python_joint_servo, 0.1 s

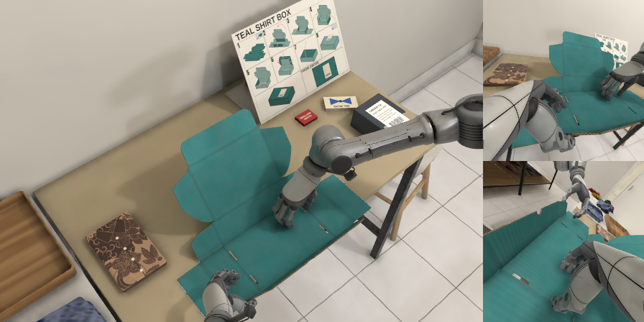R joints 61 41 -75 91 91 -48 -36, 626 -77 21, 1 -7 -100, 2 100 -7, 56, tips 13 15 134, 25 86 136, 6 87 136, -11 87 131. L joints 23 66 -63 115 13 -16 104, 540 190 52, -2 -71 -71, -100 3 0, 56, tips 13 -14 134, 25 -87 135, 6 -87 135, -12 -87 131. Torso joints 761. Base. Camera 151 529 1148, 49 -41 -77, -64 -77 1
right.servo_j([1.069, 0.721, -1.317, 1.591, 1.580, -0.842, -0.624])
right.gripper.move(0.056)
right.move_thumb(0.013, 0.015, 0.134)
right.move_index(0.025, 0.086, 0.136)
right.move_middle(0.006, 0.087, 0.136)
right.move_ring(-0.011, 0.087, 0.131)
left.servo_j([0.406, 1.147, -1.103, 2.003, 0.220, -0.273, 1.808])
left.gripper.move(0.056)
left.move_thumb(0.013, -0.014, 0.134)
left.move_index(0.025, -0.087, 0.135)
left.move_middle(0.006, -0.087, 0.135)
left.move_ring(-0.012, -0.087, 0.131)
torso.move(0.761)
base.move(0.000, 0.000, 0.000)

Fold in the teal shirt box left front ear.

right.servo_j([1.069, 0.710, -1.336, 1.579, 1.562, -0.851, -0.619])
right.gripper.move(0.055)
right.move_index(0.025, 0.084, 0.136)
right.move_middle(0.006, 0.088, 0.136)
left.servo_j([0.512, 1.129, -1.151, 1.972, 0.288, -0.292, 1.802])
left.move_thumb(0.013, -0.015, 0.134)
